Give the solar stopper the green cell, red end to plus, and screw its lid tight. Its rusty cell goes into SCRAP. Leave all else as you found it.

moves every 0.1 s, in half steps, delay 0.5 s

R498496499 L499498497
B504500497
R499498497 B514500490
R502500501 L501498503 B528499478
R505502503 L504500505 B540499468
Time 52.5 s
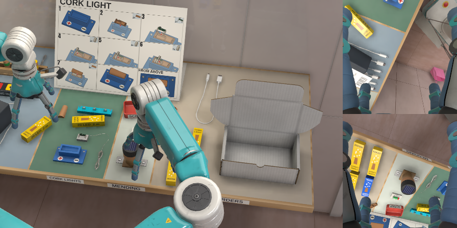C547 R488782479500600499415500553126t500427623i572500623m500572623r428500623e514737412 L409775515500600499586500448126t500573623i573500623m500427623r427500623e338733517

B550498461
B557496458
R503498499 L503498499 B559495460
B558494467
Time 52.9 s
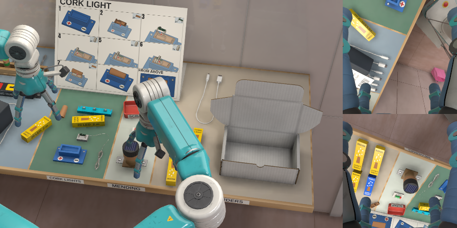C547 R493781481500600499416501555126t500427623i572500623m500572623r428500623e518737414 L415775519500600500584500446126t500573623i573500623m500427623r427500623e344733524

B554493476
R496496498 L496496498 B546492486
R496498500 B534492498
L491494495 B521491510
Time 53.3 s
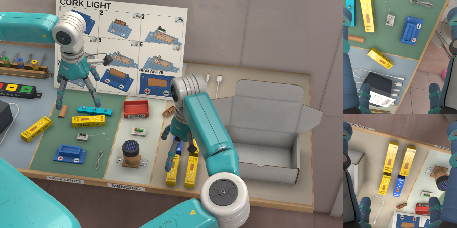C547 R517782485500600499426500567126t500427623i572500623m500572623r428500623e531737415 L446775534499600499575500434126t500573623i573500623m500427623r427500623e376733549

hold
hold
hold
hold
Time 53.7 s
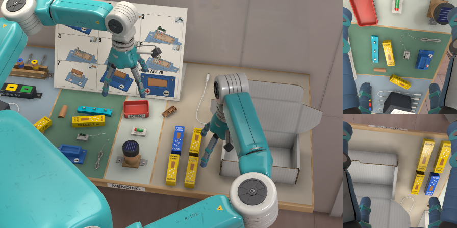C547 R537782486499600499434500575126t500427623i572500623m500572623r428500623e542737414 L472775544499600499567500426126t500573623i573500623m500427623r427500623e404733566

R503498499
hold
hold
hold
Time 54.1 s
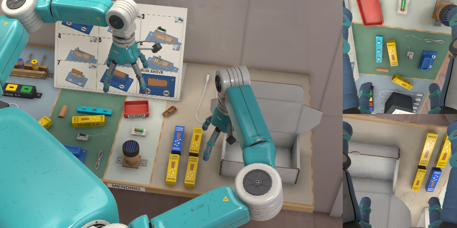C547 R536782491500600499431500572126t500427623i572500623m500572623r428500623e545737420 L469775546500600499570500428126t500573623i573500623m500427623r427500623e401733566

hold
hold
R486500504500512500500t500507500i494500500m500494500r506500500 L495504493496498498500t500493500i493500500m500507500r507500500 B500500500
R472502510500530500500t500512500i488500500m500488500r512500500 L489514487489494494500t500488500i488500500m500512500r512500500
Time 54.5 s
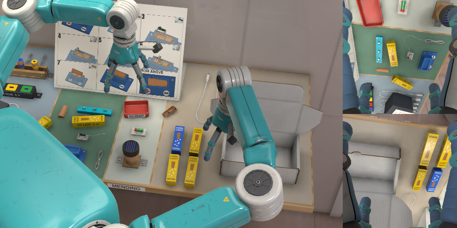C547 R537782491500600499431500573126t500427623i572500623m500572623r428500623e545737420 L469775546499600499570500428126t500573623i573500623m500427623r427500623e401733566

R446506519501554498500t500511500i489500500m500489500r511500500 L482530479481486489500t500489500i489500500m500511500r511500500
R427510529501574498500t500509499i490500499m500490499r510500499 L474544472471480486500t500491500i489500500m500511500r511500500
R415514534502588501500t500506500i490500500m500490500r510500500e480490541 L467558464461474483500t500494500i489500500m500511500r511500500
R408514534502596501500t500505500i489500500m500489500r511500500e473486549 L463564459452468479500t500495500i489500500m500511500r511500500
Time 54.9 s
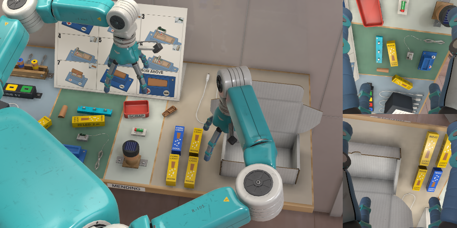C547 R536782491500600499434500575126t500429623i571500624m500571624r429500624e544737421 L469775546500600499570499429126t500571623i571500623m500429623r429500623e400734566

R407514533502600501500t500505500i488500500m500488500r512500500e467486555 L460564460448464474500t500495500i489500500m500511500r511500500
R406514535502600501500t500506500i496500500m500496500r504500500 L462560465445462472500t500494500i491500500m500509500r504500500
R407514536502600501500t500508500i496500500m500496500r504500500 L465550476442462473500t500493500i496500500m500504500r504500500
R408514534501600503500t500508500i497500500m500497500r503500500 L465544485442462473500t500492500i497500500m500503500r504500500
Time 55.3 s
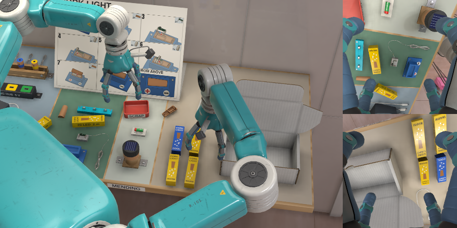C547 R522785497500600500479500598100t500443623i556500623m500556623r444500623e541736428 L464785540511597479578478442100t500557624i556500624m500444624r444500624e389742571

R408514534501600503500t500505500i485500498m500485498r515500498e448486558 L464536499445462472500t500499500i493500499m500507499r507500499
R411518533500600500500t500499500i498500500m500498500r502500500 L466528509446462473500t500487498i474500494m500526494r525500495
R422522530500600500500t500506499i493500499m500493499r507500499 L468522517453466477500t500497500i500500499m500500499r501500500
R433528527502598501500t500502500i505500501m500505501r495500501 L472518519462472482500i507500501m500493501
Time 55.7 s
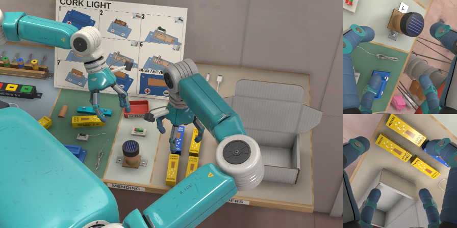C547 R502788505501600500550500586084t500450623i548500623m500548623r452500623e533734440 L457798532539577450582446481082t500550624i545500624m500455624r452500624e365755573

R446532520502594501500i504500500m500504500r496500500 L481512514473482487500
R455532516502586501500e465500526 L485506510481488492500t500501500
R469522510502564501500e473498520
R481512506500540500500e485502510
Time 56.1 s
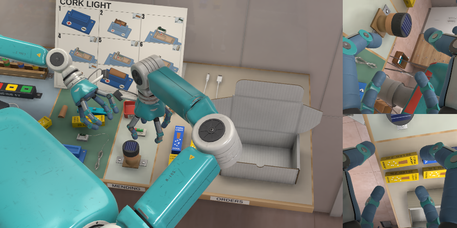C547 R483793512501600499596499529072t500454623i540500623m500540623r460500623e522731452 L450804533567545441569432526058t500541623i531500621m500469621r468500622e344765567

R490506501500520500500e493502505
Re496500503 L498498499498500499500
hold
L498498499500500500500
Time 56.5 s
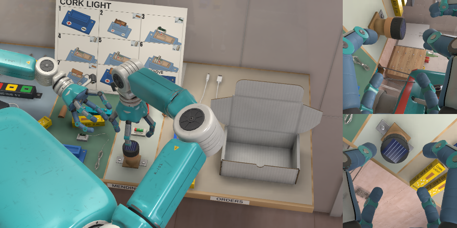C547 R473800516501600500595499469074t500456623i544500623m500544623r456500623e514732458 L447805535576531442560433543073t500543623i543500623m500457623r457500623e337770563

hold
hold
hold
R499496497 L499496497
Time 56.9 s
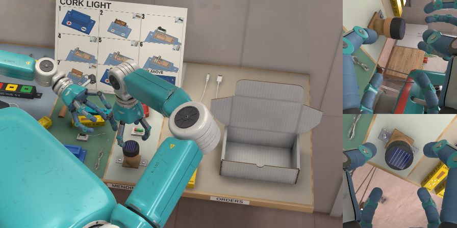C547 R472801516501600500592499461074t500456623i544500623m500544623r456500623e513732459 L447805535576531442560433543073t500543623i543500623m500457623r457500623e337770563

hold
hold
hold
R499504497500502500500t500503500i495500500m500495500r505500500 L502500496t500491500i492500500m500508500r508500500
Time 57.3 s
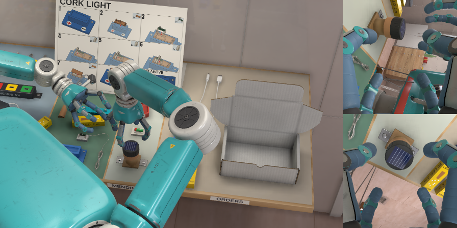C547 R472801516501600500592499461074t500456623i544500623m500544623r456500623e513732459 L447805535576531442560433543073t500543623i543500623m500457623r457500623e337770563

R499512497500506500500t500515497i479500496m500479496r521500496 L505506491t500488500i488500500m500512500r512500500
R500524496500510500500t500504500i494500500m500494500r506500500 L508516486t500488500i488500500m500512500r512500500
R501534494500512500500t500499501i502500501m500502501r498500501 L513522480t500489500i488500500m500512500r512500500
R501536494500510500500t500494501 L517526477t500490497i487500496m500513496r513500496
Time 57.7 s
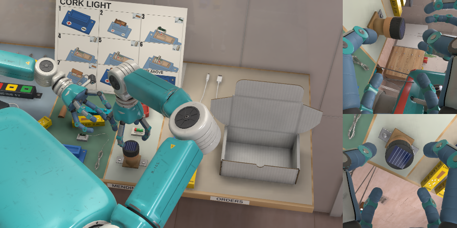C547 R472800516501600500592499461074t500456623i544500623m500544623r456500623e513732459 L448805535576531442560433543073t500543623i543500623m500457623r457500623e337770563

R500534496502506501500t500497500 L518526476t500497500i497500500m500503500r503500500
R499530497500504500500 L515526476t500492498i490500497m500510497r511500497
R499524497 L513524480t500483493i477500489m500523489r523500489
R500514500i501500500m500501500r499500500 L510518485t500497499i495500499m500505499r505500499
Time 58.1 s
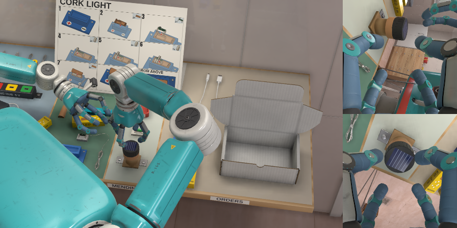C547 R472806515501600500589499455059t500462623i535500623m500535623r465500623e514734459 L450809532576531442560433543047t500530624i531500623m500469623r469500623e339773564

R500508500 L506510489t500507503i508500504m500492504r491500504
L503504495
hold
Lr496500501
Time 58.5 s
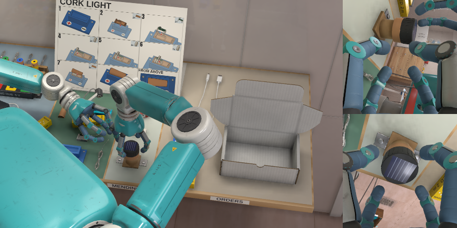C547 R473813515501600500588499452066t500459623i539500623m500539623r461500623e514738460 L453815528576531442560433543022t500518620i517500619m500483619r484500619e344779564

L498496499t500501500
hold
hold
R499498497t500508500i491500500m500491500r509500500 L506502497t500491500i491500500m500509500r509500500
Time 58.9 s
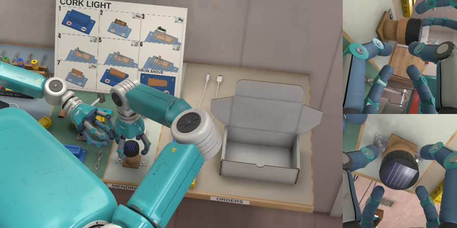C547 R473814515501600500588499452067t500459623i540500623m500540623r460500623e514739460 L454817527576531442560433543034t500524623i524500623m500476623r476500623e345780565

R500500496t500512500i488500500m500488500r512500500 L515508494t500488500i488500500m500512500r512500500
Rt500512500i487500500m500487500r513500500 L519510494t500487500i487500500m500513500r513500500
Ri494500500m500494500r506500500 L517510493t500496498i493500497m500507497r507500497
Rt500511496i484500494m500484494r516500494 L515510494t500485492i478500487m500522487r522500487
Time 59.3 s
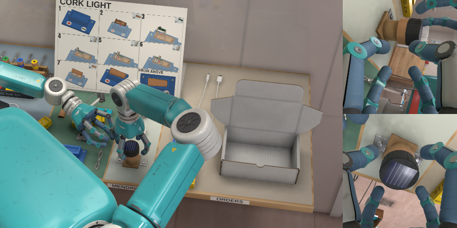C547 R473814515501600500588499452067t500459623i540500623m500540623r460500623e514739460 L454817527576531442560433543036t500525623i525500623m500475623r475500623e345780565

Rt500523489i466500482m500468482r532500482 L515508494t500496498i494500497m500506497r506500497
Rt500533479i455500466m500457467r543500467 L514506492t500486493i481500489m500519489r518500489
Ri456500466 L514504492t500493497i489500495m500511495r510500495
L514504492t500499500i499500500m500502500r501500500
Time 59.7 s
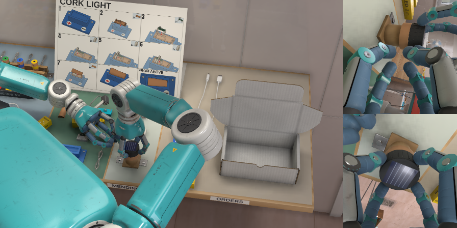C547 R473815515500600500588500452044t500471623i529500624m500528624r472500624e514739460 L458819526576531442560433543012t500512623i513500623m500487623r487500623e349783565

Rr541500469 L512502491t500504502i505500502m500496502r494500503
Ri457500467 L510500490t500501500i501500500m500500499r499500501
L510498490t500500501i501500502m500499501r499500502
L511498488t500492496i490500494m500511494r510500494
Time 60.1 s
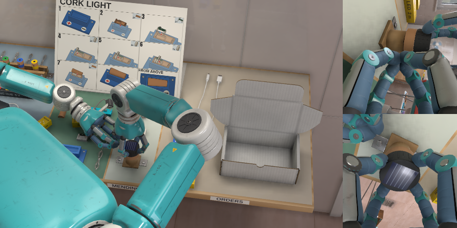C547 R473815515500600500588500452039t500473622i527500622m500526622r475500622e514739460 L461821524576531442560433543000t500507621i506500620m500494620r494500619e352785566

L514498487t500483489i477500483m500523483r523500483
L514500487t500501501i502500502m500499502r499500502
L510500490t500501501i500500501m500500501r500500501
R499498497 L512500486t500498499i495500497m500505497r505500498
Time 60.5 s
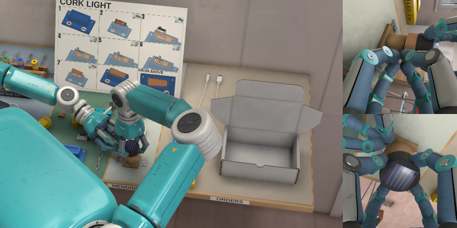C547 R473815515500600500588500452039t500473622i527500622m500526622r475500622e514739460 L464822522576531442560433543005t500509622i509500622m500491621r491500622e355786567

R499500497502498501500 L515500481500502500500t500490494i482500489m500517489r515500491
R499502497502488501500 Lt500487492i478500485m500521485r519500487
R501500498500474500500 Li479500485m500521485
R501498498500460500500e500502500 Lt500487492i479500484m500521484r519500486
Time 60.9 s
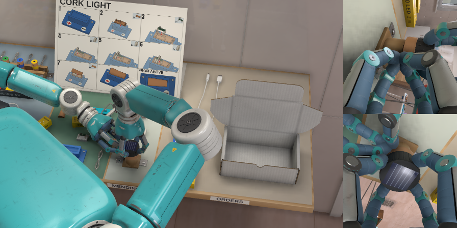C547 R473815515501600500588499452039t500473622i527500622m500526622r474500622e514739460 L466822522576531443560433543002t500507621i508500622m500492622r493500621e358786567

R499498497500448500500 Li478500484m500522484r520500486
R499498497500432500500 Lt500487492i477500483m500522483r521500485
R499498497500420500500 Lt500486492i476500482m500523482r522500484
R500498496500406500500 Lt500486491i476500481m500524481r522500483
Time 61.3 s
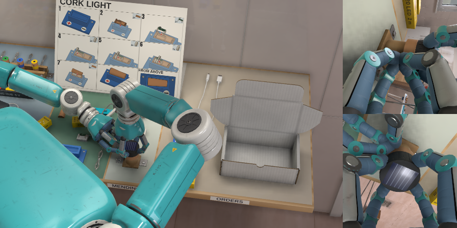C547 R473815515501600500592499460039t500473622i527500622m500526622r475500621e515739460 L466823521576531443560433543000t500505619i506500621m500494621r495500620e359786567

R500498496500398500500e505510498
R500496496500394500500 Lr522500484
R500496496500392500500 Li476500482m500523482
R500498496500392500500 L508496481
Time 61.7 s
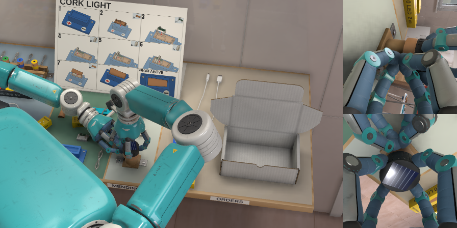C547 R473815515501600500600499507039t500473622i527500622m500526622r475500621e515741460 L466823521576531443560433543000t500505619i506500621m500494621r495500619e359786567

R500498496500394500500e501512503 L504496484
R500496496498394499500 L503496486
R500496496498392499500 L501494489
R500498496498392499500e502508501 Lt500486491i477500482
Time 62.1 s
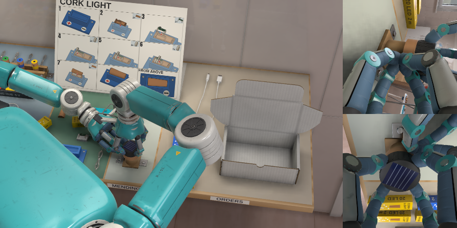C547 R473815515501600500566499575039t500473622i527500622m500526622r475500622e517744460 L467823522576531443560433543000t500505619i506500621m500494621r495500619e359786567

R500498496498394499500
R500498496499394497500 Li477500483m500522483r521500485
R502498496501394498500 Lt500486491i478500483
R503498495498394499500e504506497
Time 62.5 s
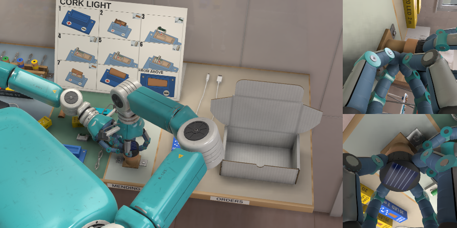C547 R473815515500600500492500600039t500473622i527500622m500526622r475500622e517747460 L466823521576531443560433543000t500505619i506500621m500494621r495500620e358786567

R502498496499392497500m501459470r541500470 Lt500487492i478500484m500521484
R502498496499392497500 Lr520500486
R503498495499394497500 Li479500484
R502498496499394497500e500504500 Lm500521485
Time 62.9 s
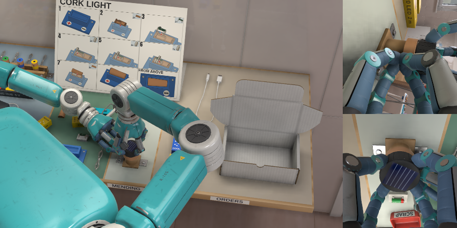C547 R472815515500600501424499565039t500473622i527500622m500526622r475500621e518749459 L466823521576531443560433543000t500505620i506500621m500494621r495500620e358786567

R502498496499394497500 Li480500485r519500487
R504498497499394497500 Lt500488493m500520486
R504498497501394498500e499502502 Li480500486
R504498497501394498500 Li481500486m500519486r518500488
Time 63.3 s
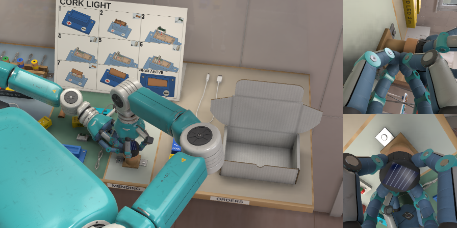C547 R472815515500600500400500490039t500473622i527500622m500526622r474500621e518751459 L466823521576531443560433543000t500505620i506500621m500494621r494500620e358786567

R504498497499394497500 Lt500489493i481500487m500519487
R503498499499394497500 Lt500489494i482500488m500518488r517500489
R503498499501400498500 Lt500490494i483500488m500517488r516500489
R501498498501436498500 Lr516500490
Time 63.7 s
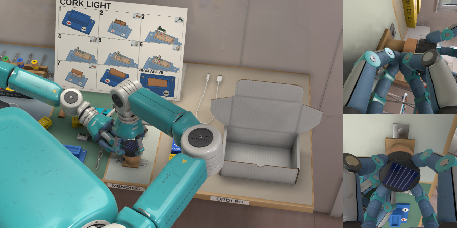C547 R472815515500600500437500422039t500473622i527500622m500526622r474500621e518751459 L466823522576531443560433543000t500505620i506500621m500494621r494500620e358786567

Lt500491495i484500489m500516489r515500491
hold
R503498499500500500500 Li485500490m500515490r514500491
Lt500492495
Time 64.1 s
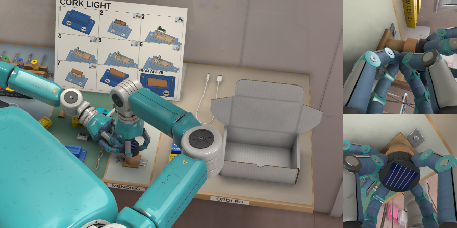C547 R472815515500600500510500401039t500473622i527500622m500526622r474500621e519753459 L466823522576531443560433543000t500505620i506500621m500494621r494500620e358786567

Lt500492496m500514491r513500492
R501498498500496500500t500525487i464500478m501466480r534500481 Li486500491
R501498498501478498500t500509497i486500495m500487496r513500496
R501498498501460498500t500499500i501500500m500501500r499500500e501494498 Lt500493496m500513491
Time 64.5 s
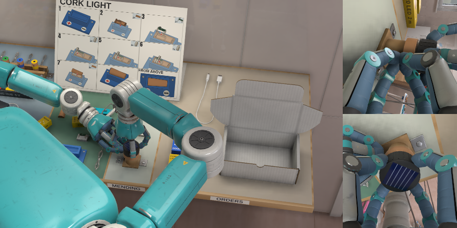C547 R472815515500600500520500402039t500473622i527500622m500526622r474500621e519753459 L466823522576531443560433543000t500505620i506500621m500494621r494500620e358786567

R501498498500470500500t500498500i502500500m500502500r499500500 Lm500513492r512500493
R501498498500488500500t500497500i502500500m500502500r498500500 Li487500492
Rt500497500i503500500m500503500r497500500
Rt500493500i507500500m500508500r492500500
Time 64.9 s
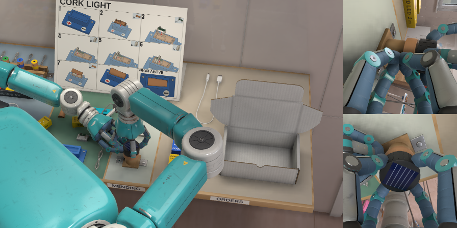C547 R472814515500600500527500404040t500473622i527500622m500526622r474500622e519753459 L466823522576531443560433543000t500505620i506500621m500493621r494500620e358786567

Rr491500500
Rt500496501r494500501
R499496497500504500500m500503501
R499490497500524500500 L500498491
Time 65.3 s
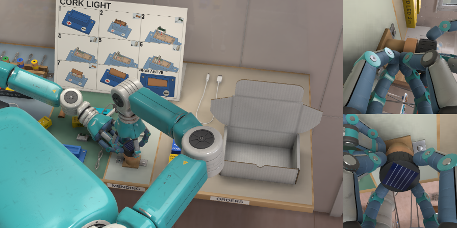C547 R473814515500600500540500408046t500469622i530500623m500529622r471500622e519753459 L466823522576531443560433543000t500505620i506500621m500493621r494500620e358786567

R501486498500548500500 L497496494m500513492
R501486498500574500500 L496496495t500496498i491500495m500508495r507500496
R499490497500594500500e501492498 L494496499t500502501i500500499m500500499r499500500
R498494499500602500500e497488501 Lt500506502i506500501m500494501r494500502
